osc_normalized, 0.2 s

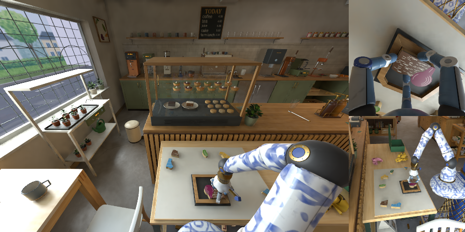R 365 -114 846, 0 -7 -100, 0 100 -7, 50, tips 0 -31 142, 30 16 143, -30 16 143. Base. Camera 30 150 1581, 85 -1 -52, -1 -100 0

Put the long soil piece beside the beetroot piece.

[-0.003, -0.002, 0.003, 0.021, 0.001, 0.000, 0.50, 0.000, 0.000, 0.000, 0.000, 0.000, 0.000, 0.000, 0.000, 0.000, 0.000, 0.000, 0.000]
